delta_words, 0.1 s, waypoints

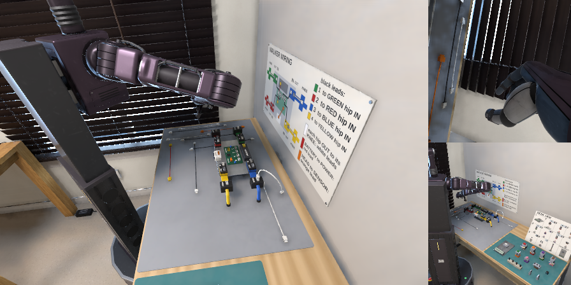R -66 444 908, 52 67 53, -71 0 70, 17, tips 12 19 104, 13 59 106, 5 37 62, -8 33 56, -18 33 50. Base. Camera 646, -5 60 80, 100 8 0

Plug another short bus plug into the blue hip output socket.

R right 9 up 5 near 6 close 8t501507499i501493498m500500499r500500500l500499499 B500500500
